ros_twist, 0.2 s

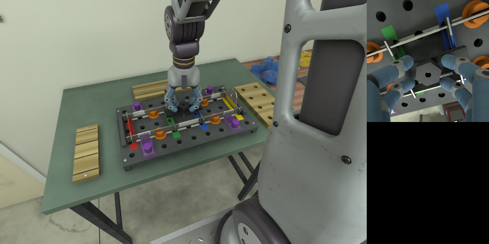R 716 10 70, 0 0 -100, -32 -95 0, 38, tips 19 -27 146, 18 27 146, -18 26 146, -18 -28 146. Camera 300 163 461, 64 -23 -73, -34 -94 0

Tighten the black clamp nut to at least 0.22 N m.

twist: {linear: {x: 0.000, y: 0.000, z: 0.000}, angular: {x: 0.00, y: 0.00, z: 0.00}}
gripper: {position: 0.037}
thumb: {thumb_x: 0.000, thumb_y: 0.000, thumb_z: 0.000}
index: {index_x: 0.000, index_y: 0.000, index_z: 0.000}
middle: {middle_x: 0.000, middle_y: 0.000, middle_z: 0.000}
ring: {ring_x: 0.000, ring_y: 0.000, ring_z: 0.000}
